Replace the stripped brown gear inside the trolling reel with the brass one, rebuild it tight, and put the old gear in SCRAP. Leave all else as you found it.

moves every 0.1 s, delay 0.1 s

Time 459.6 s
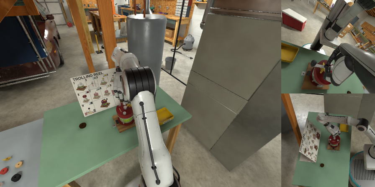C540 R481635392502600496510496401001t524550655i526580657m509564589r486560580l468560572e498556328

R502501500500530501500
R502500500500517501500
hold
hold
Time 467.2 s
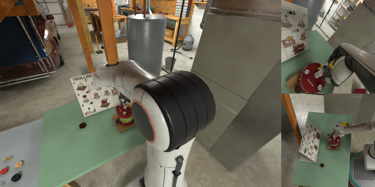C540 R482632393504600502561496579006t524546655i525587656m509562605r486557594l470556584e511534279

R500506499501461502500
R500506500501466502500
R501503501502476502500t500505500i500495500
R501500501502489501500
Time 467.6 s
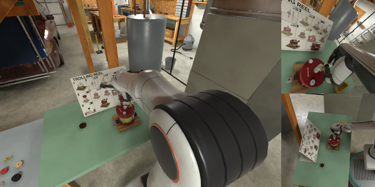C540 R482635393501600503511497599006t524547655i525587656m509562605r486557594l470555584e517534267

Rt500504500i500495500
Rt500499500i500495500
Ri501495500
Ri501495500
R500501499500505501500t501503498i501498498m500500499r500500499
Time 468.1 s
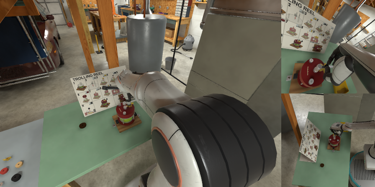C540 R482635393501600505505495600000t524549655i526580657m509562605r486557594l470555584e518534266

R500501498500514501500t501504498i501497497m500500497r500500496l500501497
R500501498500525500500t501505498m500500495l500500496
R500500498500534499500i500495498m500500495r500500496l500500496
R499500499501539499500m500500495r500500496l501501496
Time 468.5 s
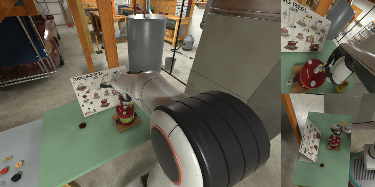C540 R482635393500600505526495596000t524550654i526581657m509562602r486557591l470556582e517534268

R499500499501542498500t501505498i501493497m500500496r500500496
R498500499500544498500t501507498m500500496r500501496l501501497
R498500500499546499500t501508497i501493496m500500496r500501496l500501497
R498501501499549499500
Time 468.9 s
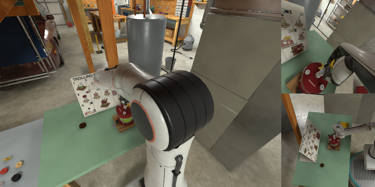C540 R482635392504600505578494563000t523550655i526580657m509562596r486557586l470557577e509535282

R498501501499550499500t503509496i502491496m500501496r499501497l500501497
R498501501498553500500
R499501501498553501500m500501497r499501497l500501498
R499501502499556501500
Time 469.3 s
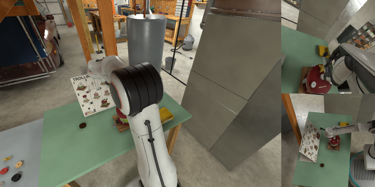C540 R482635392506600501599494491000t523550655i526580657m509563591r486558582l469558574e496542304

R499501502499557501500m500501498r500502498l500501499
R500501503500557501500
R501502503500555501500
R501501502500550502500
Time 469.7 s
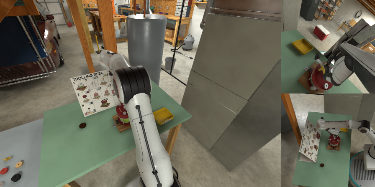C540 R481635391505600497558495419001t523550655i527580658m509564589r486560580l469560572e494553323

R502501502500545502500
R502501502500539501500
R502501501500534501500
R502501500500521502500
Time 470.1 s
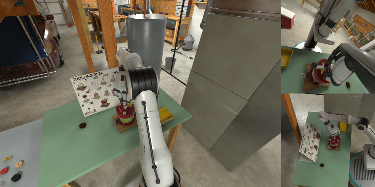C540 R480636392502600495492495400001t523550655i527580658m509564589r486560580l469560572e501556329

R503501500501508502500
R502501500501502501500
hold
Rt502508497i500493496r500501499
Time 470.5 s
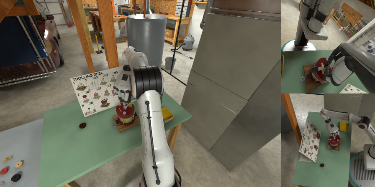C540 R480636392500600495473496404001t523550655i527580658m509564589r486560580l469560572e504555328

R503500499t501503499i500497499
R503500499500499500500t500499500i501500500r500499500
R503498499500491500500i501501500r500499500
R502496499500479500500t500497500i500502500
